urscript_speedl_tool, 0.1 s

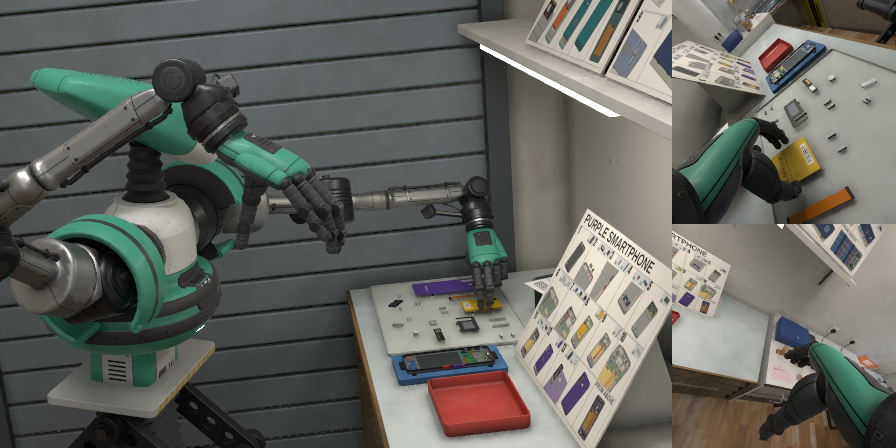R -87 350 1201, 0 100 0, 97 0 -25, 96, tips 15 -12 123, 21 106 124, 4 106 125, -13 107 122, -28 104 102. L 233 768 2097, 1 100 -1, -6 1 100, 58, tips 15 -11 125, 24 -83 125, 6 -83 125, -10 -41 66, -22 -39 60. Base. Camera 1650, -2 27 96, 100 9 0

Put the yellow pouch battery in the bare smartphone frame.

speedl(in_tool([0.000, 0.000, 0.000, 0.00, 0.00, 0.00]), a=5) # right
rq_move(0) # right
set_thumb([0.000, 0.000, 0.000]) # right
set_index([0.000, 0.000, 0.000]) # right
set_middle([0.000, 0.000, 0.000]) # right
set_ring([0.000, 0.000, 0.000]) # right
set_little([0.000, 0.000, 0.000]) # right
speedl(in_tool([0.003, -0.004, 0.013, 0.00, 0.00, 0.00]), a=5) # left
rq_move(102) # left
set_thumb([0.000, 0.000, 0.000]) # left
set_index([0.000, 0.000, 0.000]) # left
set_middle([0.000, 0.000, 0.000]) # left
set_ring([0.000, 0.000, 0.000]) # left
set_little([0.000, 0.000, 0.000]) # left
set_base([0.000, 0.000, 0.00])
